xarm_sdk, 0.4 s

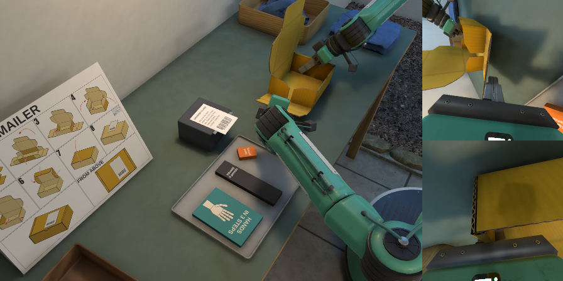R 677 -39 21, 58 21 -79, -9 98 20, 9. L 635 280 85, 35 -75 -57, -4 59 -81, 0. Base. Camera 335 1044 838, 37 -56 -74, -82 -57 1
right.set_servo_cartesian([676.9, -39.4, 21.4, 165.7, 35.5, 176.7])
right.set_gripper_position(69)
left.set_servo_cartesian([635.2, 280.3, 85.1, -125.1, 10.2, -162.1])
left.set_gripper_position(0)
base.move(0.0, 0.0, 0.0)

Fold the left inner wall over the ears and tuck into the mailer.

right.set_servo_cartesian([678.4, -37.9, 9.6, 176.4, 37.6, 183.1])
right.set_gripper_position(9)
left.set_servo_cartesian([637.2, 253.7, 86.4, -129.5, 12.2, -161.5])
left.set_gripper_position(36)
